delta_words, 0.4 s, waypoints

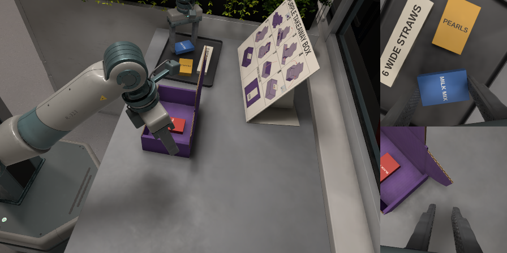R -12 584 393, 31 95 1, 48 -15 -87, 30. L 20 730 992, 0 100 0, -90 0 -44, 84. Base. Camera 1565, 5 79 61, 100 -7 0

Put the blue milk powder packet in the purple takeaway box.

R right 0 L up 41 tipaway 0 close 1 B500500500
